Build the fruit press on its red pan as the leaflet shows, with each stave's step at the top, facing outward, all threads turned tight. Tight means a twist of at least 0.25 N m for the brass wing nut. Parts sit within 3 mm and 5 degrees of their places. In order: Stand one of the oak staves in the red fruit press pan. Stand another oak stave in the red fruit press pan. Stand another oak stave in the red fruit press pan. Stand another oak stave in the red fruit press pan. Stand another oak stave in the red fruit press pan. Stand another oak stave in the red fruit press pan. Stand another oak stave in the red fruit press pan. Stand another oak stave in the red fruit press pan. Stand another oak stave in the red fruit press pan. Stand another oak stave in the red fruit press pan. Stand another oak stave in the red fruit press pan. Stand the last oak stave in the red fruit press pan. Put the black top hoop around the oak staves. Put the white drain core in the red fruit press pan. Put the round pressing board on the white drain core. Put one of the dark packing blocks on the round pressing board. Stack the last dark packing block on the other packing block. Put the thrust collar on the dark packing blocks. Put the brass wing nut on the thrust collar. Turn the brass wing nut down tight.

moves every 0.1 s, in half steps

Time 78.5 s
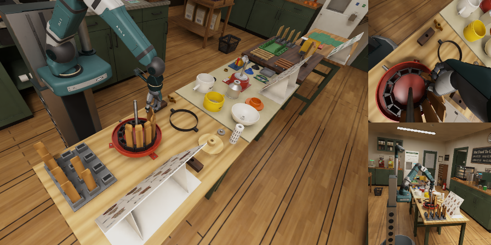C545 R477654414460580455553560560000t518554617i523562591m505563594e419541441

Rt501495503
Rt500489505
Rt500486505
Rt503490503
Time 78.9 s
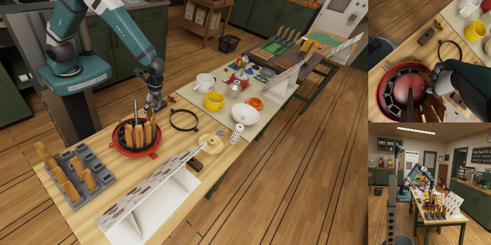C545 R477654414460580455553560560005t519542623i523562591m505563594e419541441

Rt505500500
Rt503505498
Rt499507498
Rt496505499
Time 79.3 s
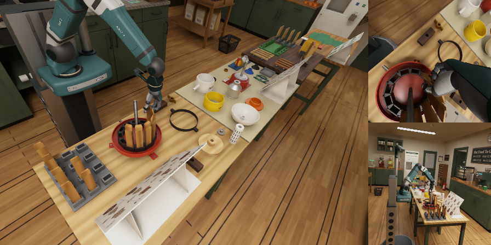C545 R477654414460580455553560560002t522546621i523562591m505563594e419541441

Rt496504499
Rt497503499
hold
Rt500502499
R500496500t500499500
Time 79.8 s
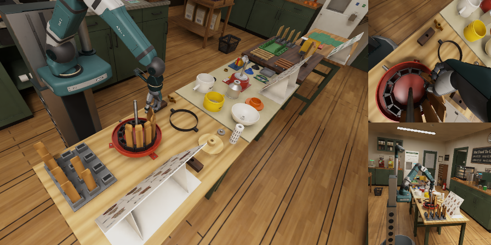C545 R477654414460580455553560560000t518549621i523562591m505563594e419541441

R500476500t500496500
R500450500t500497500
R499420497t499502499
R499398497500504500500
